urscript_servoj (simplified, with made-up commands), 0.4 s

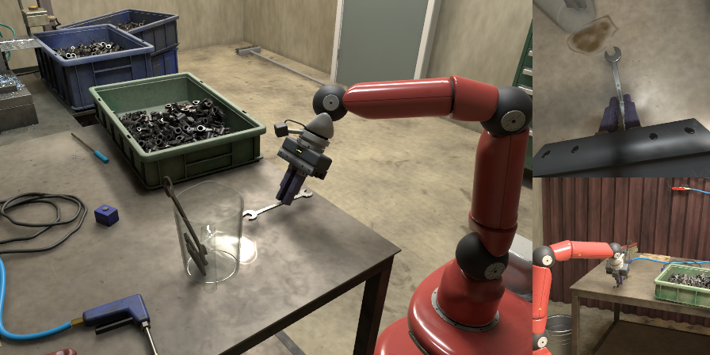R joints 27 2 -16 95 23 62 129, 464 -269 808, 50 -1 -86, 0 -100 1, 11. Torso joints 193. Camera 1005 372 1359, -52 -68 -51, -80 60 2
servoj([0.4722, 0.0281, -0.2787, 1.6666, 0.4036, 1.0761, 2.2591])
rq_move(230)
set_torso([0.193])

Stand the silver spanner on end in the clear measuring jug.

servoj([0.4129, -0.0066, -0.2286, 1.4685, 0.2260, 1.1458, 2.1507])
rq_move(255)
